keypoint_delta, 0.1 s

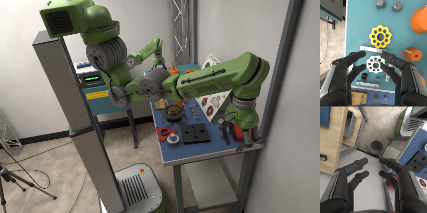R 199 478 462, 0 100 -1, -55 0 84, 25, tips 18 -20 146, 18 21 146, -18 21 146, -18 -20 147. L -78 669 1482, -5 99 15, 96 1 29, 36, tips 18 26 147, 18 -26 147, -18 -25 147, -18 26 147. Base. Camera 759, -6 56 83, 99 11 0

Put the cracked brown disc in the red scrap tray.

R516501553504500504498500500t500500500i500500500m500500500r500500500 L499499557508503479510504473t500500500i500499500m500500500r500501501 B500500500
